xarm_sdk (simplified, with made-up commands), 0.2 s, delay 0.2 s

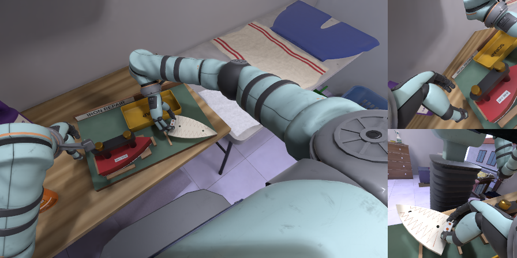R 411 -150 89, -31 -44 -84, -75 66 -6, 20, tips 13 21 104, 18 54 105, 3 54 105. L 405 114 182, 0 0 -100, -100 2 0, 51, tips 13 -8 105, 18 -71 106, 4 -71 105. Base. Camera 88 -35 620, 43 -27 -86, -49 -87 3
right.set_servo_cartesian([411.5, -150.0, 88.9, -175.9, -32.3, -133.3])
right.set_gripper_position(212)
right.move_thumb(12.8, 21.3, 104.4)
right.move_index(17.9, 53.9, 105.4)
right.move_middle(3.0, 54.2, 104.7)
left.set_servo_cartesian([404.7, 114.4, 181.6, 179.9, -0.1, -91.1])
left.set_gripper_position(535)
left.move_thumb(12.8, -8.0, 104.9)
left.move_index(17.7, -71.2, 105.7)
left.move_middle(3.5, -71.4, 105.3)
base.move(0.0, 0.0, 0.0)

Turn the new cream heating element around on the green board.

right.set_servo_cartesian([408.9, -137.5, 85.0, -176.6, -32.1, -115.8])
right.set_gripper_position(59)
right.move_thumb(14.9, 42.8, 97.4)
right.move_index(16.9, 39.8, 100.3)
right.move_middle(3.3, 47.9, 102.7)
left.set_servo_cartesian([404.6, 114.5, 181.6, 179.9, 0.0, -91.1])
left.set_gripper_position(534)
left.move_thumb(12.9, -7.4, 104.8)
left.move_index(17.7, -71.7, 105.6)
left.move_middle(3.5, -71.2, 105.3)
